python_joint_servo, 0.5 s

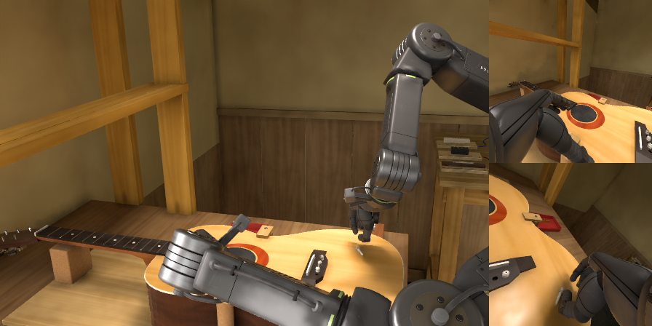R joints 122 -7 -124 106 -81 81 -19, 423 15 1017, 4 5 -100, 52 -86 -2, 9, tips 14 24 90, 14 55 92, 5 36 62, -8 34 55, -18 33 50. L joints 58 47 -38 61 116 -76 -16, 597 271 1075, -25 -68 -68, -87 48 -16, 81, tips 13 10 103, 18 -89 104, 3 -90 105, -11 -90 102, -24 -88 86. Torso joints 766. Base. Camera 279 904 1479, 38 -87 -32, -92 -39 -4
right.servo_j([2.138, -0.118, -2.163, 1.855, -1.410, 1.411, -0.336])
right.gripper.move(0.009)
right.move_thumb(0.014, 0.024, 0.090)
right.move_index(0.014, 0.055, 0.092)
right.move_middle(0.005, 0.036, 0.062)
right.move_ring(-0.008, 0.034, 0.055)
right.move_little(-0.018, 0.033, 0.050)
left.servo_j([1.020, 0.823, -0.670, 1.072, 2.027, -1.333, -0.278])
left.gripper.move(0.081)
left.move_thumb(0.013, 0.010, 0.103)
left.move_index(0.018, -0.089, 0.104)
left.move_middle(0.003, -0.090, 0.105)
left.move_ring(-0.011, -0.090, 0.102)
left.move_little(-0.024, -0.088, 0.086)
torso.move(0.766)
base.move(0.000, 0.000, 0.000)

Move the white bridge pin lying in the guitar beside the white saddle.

right.servo_j([2.131, -0.004, -2.156, 2.087, -1.800, 1.309, -0.408])
right.move_index(0.014, 0.055, 0.091)
left.servo_j([1.021, 0.824, -0.669, 1.073, 2.027, -1.334, -0.277])
